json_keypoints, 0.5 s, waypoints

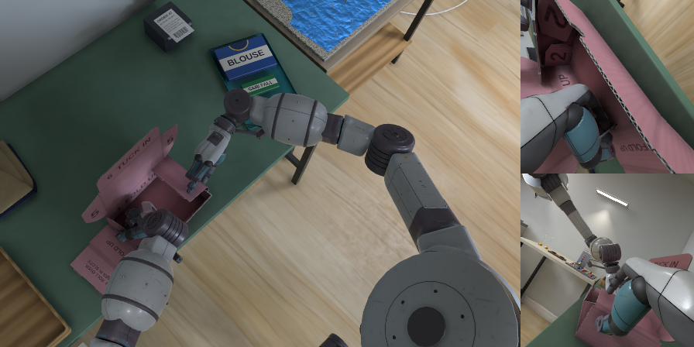R 724 -77 89, -17 63 -76, -11 75 65, 34, tips 22 21 153, 21 96 155, 8 54 93. L 792 154 16, 47 65 -60, -47 76 46, 1, tips 23 -36 137, 29 -59 131, 9 -56 79. Base. Camera 312 320 1509, 20 -35 -91, -71 -70 11
{"right": {"points": [743.9, -153.4, 179.9, 727.1, -97.4, 71.7, 721.0, -57.3, 106.8], "thumb": [21.9, 20.9, 153.2], "index": [21.4, 95.9, 154.8], "middle": [8.4, 54.0, 92.6]}, "left": {"points": [736.3, 76.1, 87.5, 787.2, 162.4, 20.6, 797.2, 146.4, 10.9], "thumb": [22.8, -35.8, 136.5], "index": [29.2, -58.6, 130.9], "middle": [8.5, -56.1, 78.5]}, "base": [0.0, 0.0, 0.000]}

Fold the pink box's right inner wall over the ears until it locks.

{"right": {"points": [721.1, -149.7, 179.2, 730.5, -95.5, 69.3, 738.1, -55.4, 102.2], "thumb": [20.3, 21.9, 152.9], "index": [21.2, 96.1, 154.8], "middle": [8.5, 54.0, 92.2]}, "left": {"points": [736.7, 73.5, 72.2, 786.8, 161.8, 7.3, 796.2, 147.0, -2.4], "thumb": [25.4, -52.4, 128.7], "index": [29.3, -58.2, 131.3], "middle": [8.5, -56.2, 78.5]}}
